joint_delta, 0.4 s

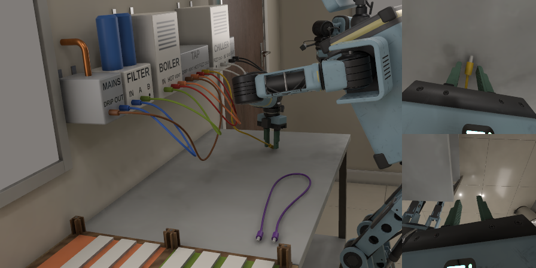R joints 138 77 -99 129 -77 96 -152, 368 -342 230, 0 1 -100, 43 -90 -1, 35. L joints 108 18 -102 101 78 -80 -18, 442 42 24, 2 6 -100, -97 24 0, 35. Torso joints 409. Base. Camera -355 1685 613, 55 -79 -28, -83 -55 -7

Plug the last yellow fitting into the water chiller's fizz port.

L500500500500500500500468 B500500500
